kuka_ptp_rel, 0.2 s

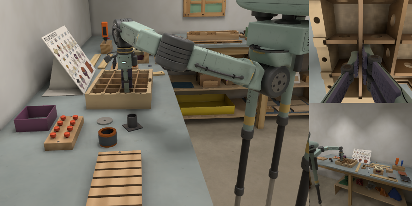R joints 6 109 86 92 71 93 -66, 534 -433 68, 0 0 -100, -56 -83 0, 5. Torso joints 597. Base. Camera 1038 568 455, -50 -78 -38, -84 54 -1

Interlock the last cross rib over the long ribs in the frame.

GRIP(20.3)
